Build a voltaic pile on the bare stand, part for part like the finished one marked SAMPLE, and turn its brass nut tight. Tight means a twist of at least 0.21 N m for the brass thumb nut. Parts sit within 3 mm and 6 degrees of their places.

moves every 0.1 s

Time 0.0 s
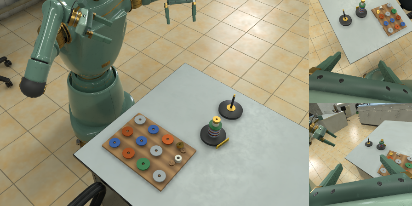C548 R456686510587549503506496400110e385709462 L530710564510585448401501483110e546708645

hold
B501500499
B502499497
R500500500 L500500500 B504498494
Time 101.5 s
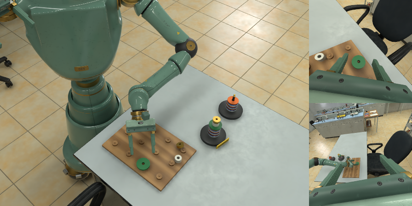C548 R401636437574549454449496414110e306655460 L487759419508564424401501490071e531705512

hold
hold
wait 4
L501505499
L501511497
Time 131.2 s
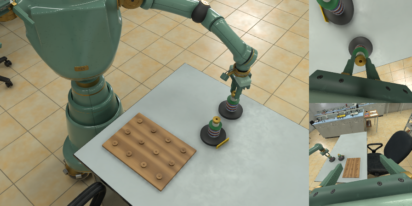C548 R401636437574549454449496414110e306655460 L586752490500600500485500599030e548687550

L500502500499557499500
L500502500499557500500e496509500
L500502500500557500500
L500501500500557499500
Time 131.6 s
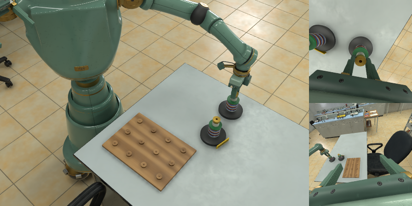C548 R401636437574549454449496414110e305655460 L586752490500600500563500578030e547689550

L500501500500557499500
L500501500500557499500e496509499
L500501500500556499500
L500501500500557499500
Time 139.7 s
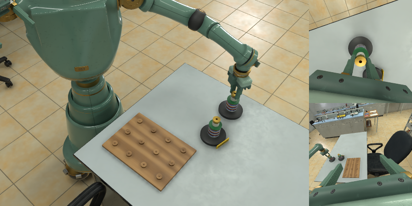C548 R401636437574549454449496414110e306656460 L586753490499600501523501403030e544696549

L500499500499555499500
L500499500499555499500
L499499500499555499500e497505500
L500499501499554499500
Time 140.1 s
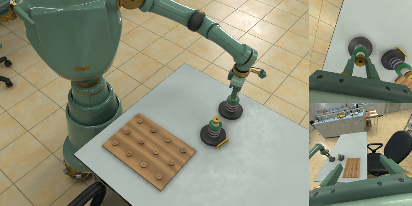C548 R401636437574549454449496414110e306656460 L586753490500600500445500416030e543697549

L500499501500544499500
L500499501500532500514
L500499501500517500500
hold
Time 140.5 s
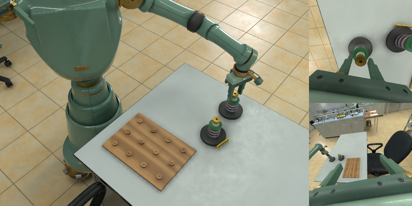C548 R401636437574549454449496414110e306656460 L586753490500600500412500452044e543697548

hold
L499500500500498500500
L499500500500489500500
L500500500500477500500
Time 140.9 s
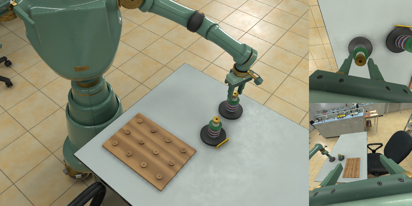C548 R401636437574549454449496414110e306656460 L586753490500600500415500447044e543697549

L500499500500462500500e500500500
L500499501500451501500
L500500501500446501500
L500500501500445501500
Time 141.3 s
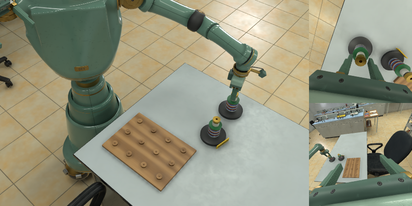C548 R401636437574549454449496414110e306656460 L586753490500600500466500406044e543696549

L500499500500444500500e501498500
L500499500500445500500
L499500500500445501500
L499500500500445501500
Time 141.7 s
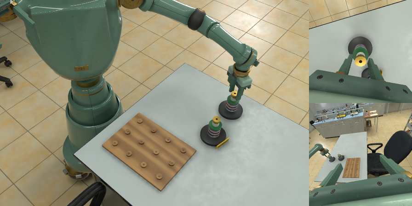C548 R401636437574549454449496414110e305655460 L586753490500600500546500411044e544695550

L500499500500445501500
L500499500500445501500e501498500
L500500501500445501500
L500500500500445501500
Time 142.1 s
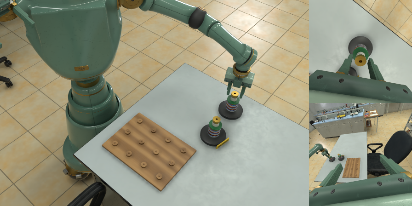C548 R401636437574549454449496414110e305655460 L586753490500600500596500472044e545694550

L500499500500444501500
L500499500500444501500e502496501
L500499501500445501500
L499500501500446501500
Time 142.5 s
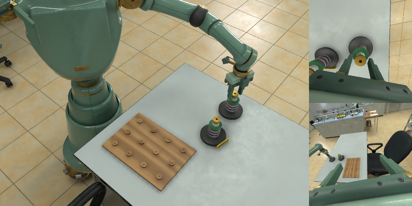C548 R401636437574549454449496414110e306656460 L586753490500600500585500552044e546691550

L499499500500445501500e502496500
L500499500500445501500
L500500500500445501500
L500500500500445500500
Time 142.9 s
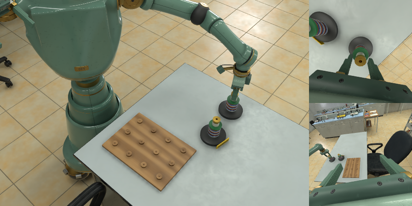C548 R401636437574549454449496414110e306656460 L586753490500600500521500598044e547689551

L500499500500445500500e502495501
L500499501500444501500
L500500500500445501500
L500500500500447501500
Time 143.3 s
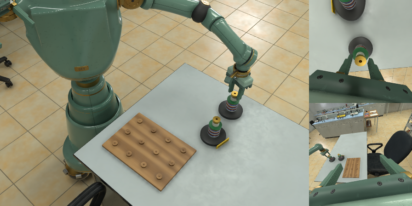C548 R401636437574549454449496414110e306656460 L586753490500600500443500582044e548686551

L500499500500456500500e501496501
L499499501500468500500
L499499500500483500500
hold
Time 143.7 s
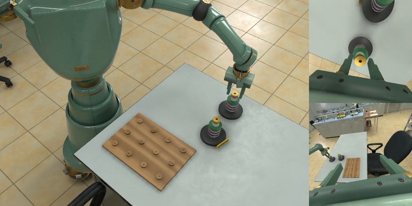C548 R401636437574549454449496414110e306656460 L585753490500600500411500545044e548685551

hold
hold
L500500500499500500460
L501499501499500500460
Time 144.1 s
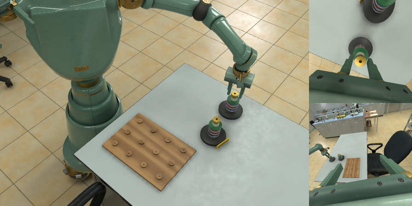C548 R401636437574549454449496414110e306656460 L586753490500600500410500545030e548685551

L501499501500500500460
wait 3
L500500501
hold
L500501501500506500500
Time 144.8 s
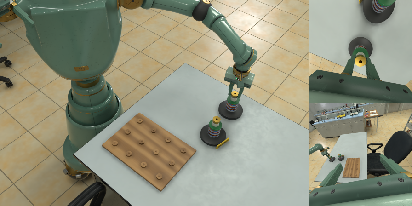C548 R401636437574549454449496414110e306656460 L586753490500600500410500545030e548685551

L500501501500517500500
L501501501500531500500
L501501501500545499500
L501501501500553499500e497509499
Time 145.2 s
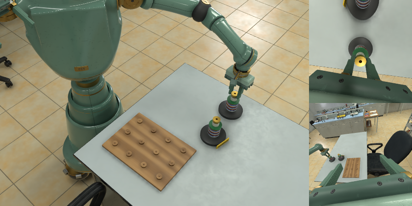C548 R401636437574549454449496414110e306656460 L586753490500600500437500578030e548686551

L501501501500555499500
L501501501500556499500
L501500500500556498500
L501500500499556498500
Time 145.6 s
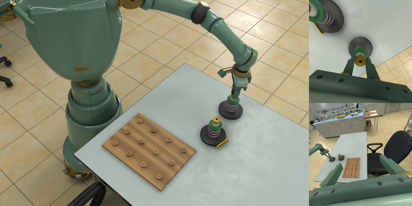C548 R401636437574549454449496414110e306656460 L586753490500600500513500599030e547688550

L501500500499556499500e496509500
L501500500500556499500
L501500500500556499500
L501500500500556499500
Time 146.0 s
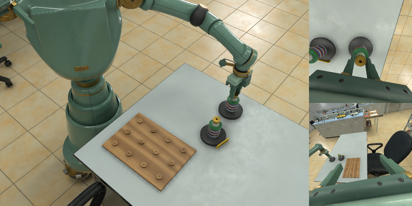C548 R401636437574549454449496414110e306655460 L586753490500600500582500557030e546691550

L501500500500555499500
L501500500499555499500e497507500
L501500500499555499500
L501500500499556499500
